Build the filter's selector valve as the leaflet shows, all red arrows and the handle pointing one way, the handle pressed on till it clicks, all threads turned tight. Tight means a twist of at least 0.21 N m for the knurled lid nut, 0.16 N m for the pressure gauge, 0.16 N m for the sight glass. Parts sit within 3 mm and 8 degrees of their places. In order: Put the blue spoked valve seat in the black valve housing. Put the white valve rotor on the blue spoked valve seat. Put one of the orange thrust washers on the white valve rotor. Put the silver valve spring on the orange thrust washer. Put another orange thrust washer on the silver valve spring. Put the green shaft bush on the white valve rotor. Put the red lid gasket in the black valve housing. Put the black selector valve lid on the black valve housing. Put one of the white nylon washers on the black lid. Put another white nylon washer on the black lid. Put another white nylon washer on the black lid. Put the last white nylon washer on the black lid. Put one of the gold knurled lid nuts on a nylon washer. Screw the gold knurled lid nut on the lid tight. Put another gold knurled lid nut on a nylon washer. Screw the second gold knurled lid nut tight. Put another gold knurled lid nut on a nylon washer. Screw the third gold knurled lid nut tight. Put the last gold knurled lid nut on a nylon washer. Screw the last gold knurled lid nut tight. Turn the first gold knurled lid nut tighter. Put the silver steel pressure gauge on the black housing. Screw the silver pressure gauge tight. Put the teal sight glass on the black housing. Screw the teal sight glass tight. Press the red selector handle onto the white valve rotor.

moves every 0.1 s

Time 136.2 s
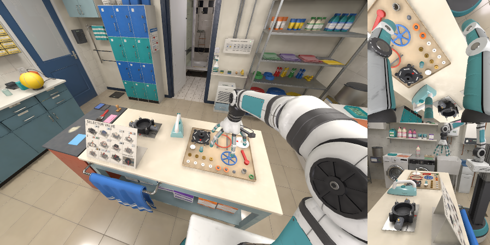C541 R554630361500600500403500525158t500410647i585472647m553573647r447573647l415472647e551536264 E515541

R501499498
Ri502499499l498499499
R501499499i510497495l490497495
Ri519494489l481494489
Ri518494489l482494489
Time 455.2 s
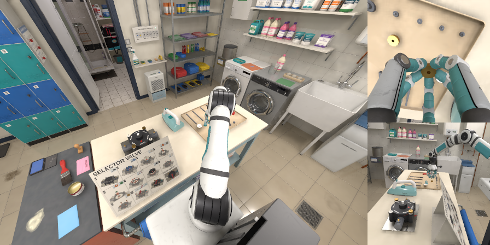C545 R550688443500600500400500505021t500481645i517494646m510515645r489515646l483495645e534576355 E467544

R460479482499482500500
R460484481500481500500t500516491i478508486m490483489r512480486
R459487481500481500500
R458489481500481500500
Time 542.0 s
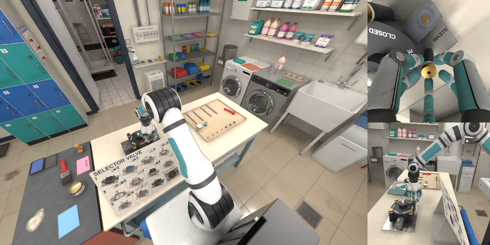C545 R434690401501600501545500411038t500473646i526492646m516522646r484522646l474492647e481564335 E467544

R501499500500500500500
hold
Rt500501500i499500500m499500500r500499500l502501500
R502499499t500505500i496501500m498497500r502497500l505502500
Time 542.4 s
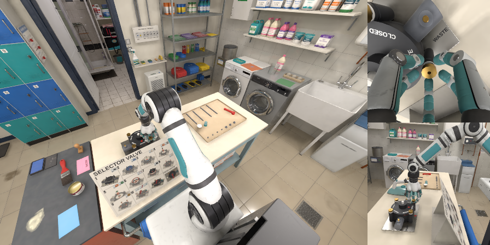C545 R434690401501600501545500411037t500473646i525492646m516522646r484521646l475492647e481565335 E467544

hold
R501499500500501500500t500505500i496501500m498497500r503497500l505502499
R501499500t500505500i496501500m498497500r503497500l505501499
R501499499500502500500i496501500m498497500r503497500l504501500
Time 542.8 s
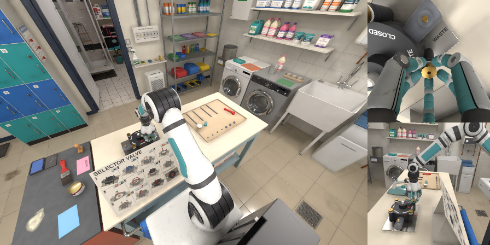C545 R434690401501600500544500410027t500480646i521493646m514518646r487518646l480494646e481565335 E467544

R501499499500503500500i496501500m498497500r502497500
R502499500500504500500t500502499i497501499m498498499r502497499l503501499
R502499500500509500500t500506497i491503496m495493496r505493496l509503495
R502499500500526500500t500509495i488504493m493491494r507490493l513504492
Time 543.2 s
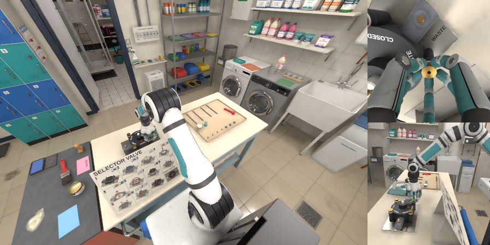C545 R434690401501600500532500405023t500482646i519493646m512516646r489516646l481494647e481565335 E467544

R502499500500543500500t500507496i490504494m494493495r506491494l511503493
R502499500500551500500l511502494
R502499500501552500500t500507496i489505494m493492495r506490494l513503493
R502499499501552500500t500510494i486506491m491489492r509487491l517504490
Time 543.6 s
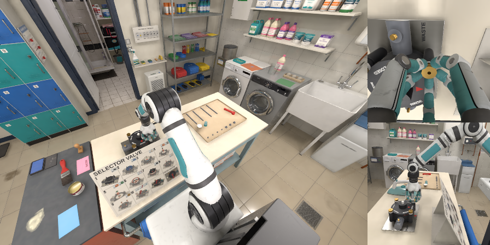C545 R434690401501600500460501408022t500482645i518494646m512516645r489516646l482495646e481565335 E467544

R502498499500553500500t500511494i483506490m490487491r510485490l519504489
R502499499500553501500t500512494
R502498499500553500500t500513493i482507489m489486490r511484489l521505488
R501498499500553500500
